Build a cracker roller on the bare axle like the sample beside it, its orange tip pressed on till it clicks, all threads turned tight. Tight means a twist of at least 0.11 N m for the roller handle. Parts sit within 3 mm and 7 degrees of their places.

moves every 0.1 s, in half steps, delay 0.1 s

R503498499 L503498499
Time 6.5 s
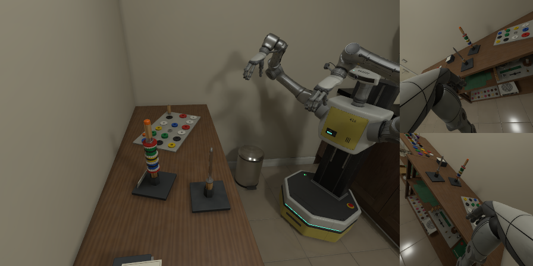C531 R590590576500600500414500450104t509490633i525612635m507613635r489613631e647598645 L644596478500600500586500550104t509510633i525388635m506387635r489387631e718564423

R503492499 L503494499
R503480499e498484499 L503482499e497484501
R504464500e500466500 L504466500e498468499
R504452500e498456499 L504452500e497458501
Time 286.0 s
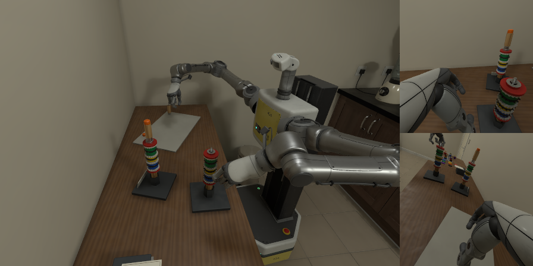C531 R463634558513599495463500407020t516526623i517576623m507547580r489543571e538591629 L524620376481587546592500538032t514483623i516416624m507453580r489457571e642581347

R462520600503496508500
R463520598504494506500
R461520597505494507500
R462522595505494509500e487510496
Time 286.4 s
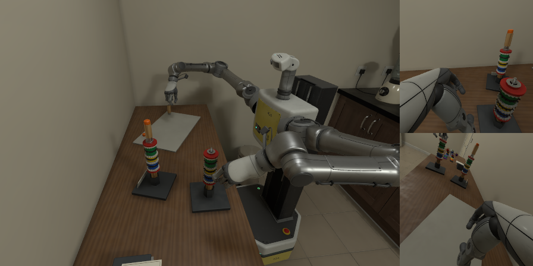C531 R455638576508600496467499406020t516526623i517576623m507547580r489543571e539593629 L524620377481587546592500538032t514483623i516416624m507453580r489457571e642581347

R462526595505494509500e481514493
R462526595505494509500e476518490
R467530591504496506500
R473532578504496506500
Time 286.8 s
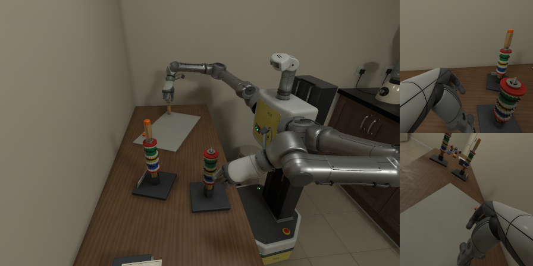C531 R447644597503600498471499404020t516526623i517576623m507547580r489543571e535597628 L524620377481587546592500538032t514483623i516416624m507453580r489457571e642581347

R482526556
R490512524
hold
hold
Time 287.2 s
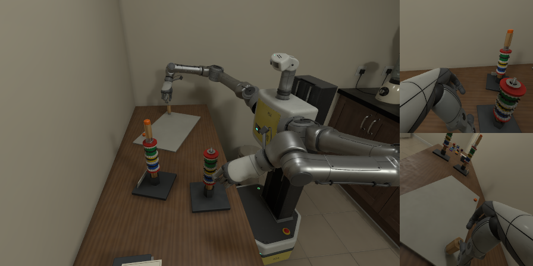C531 R443649607501600499472499404020t516526623i517576623m507547580r489543571e532599627 L524620377481587546592500538032t514483623i516416624m507453580r489457571e643581347

R504496497502500501500
hold
hold
R501510507
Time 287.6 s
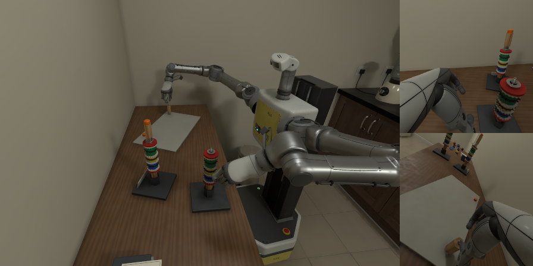C531 R443649607500600500472500404020t516526623i517576623m507547580r489543571e533599627 L524620377481587546592500538032t514483623i516416624m507453580r489457571e642581347

R500518513
R500514509
R501504503
hold
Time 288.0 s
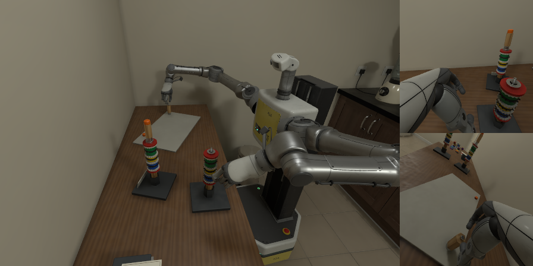C531 R443652608500600500472500404020t516526623i517576623m507547580r489543571e532600627 L524620377481587546592500538032t514483623i516416624m507453580r489457571e642581347

hold
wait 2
R503496499
R504496497
hold
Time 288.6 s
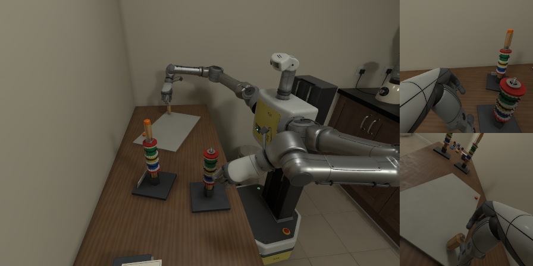C531 R443651608500600500472500404020t516526623i517576623m507547580r489543571e532600627 L524620377481587546592500538032t514483623i516416624m507453580r489457571e642581347

hold
hold
R503508499500502500500
R504518497500504500500
R502530496499506502500
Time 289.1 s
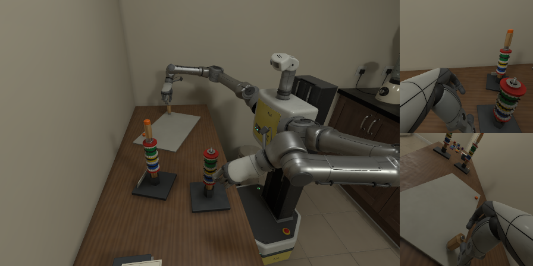C531 R443653608501600500471500404020t516526623i517576623m507547580r489543571e533601627 L524620377481587546592500538032t514483623i516416624m507453580r489457571e642581347

R503534499
R502526501500504500500
R503514499500502500500
hold
